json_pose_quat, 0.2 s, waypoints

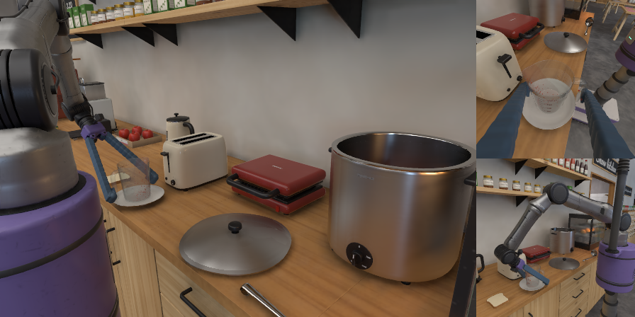R 430 487 59, 18 -69 -70, -97 -25 0, 175. Camera -54 -692 568, 62 72 -32, 75 -66 -4
{"arm": {"position": [0.430, 0.487, 0.059], "rotation": [0.234, 0.730, -0.564, 0.307], "gripper": 0.175}}

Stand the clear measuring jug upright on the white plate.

{"arm": {"position": [0.430, 0.486, 0.057], "rotation": [0.232, 0.730, -0.564, 0.306], "gripper": 0.166}}
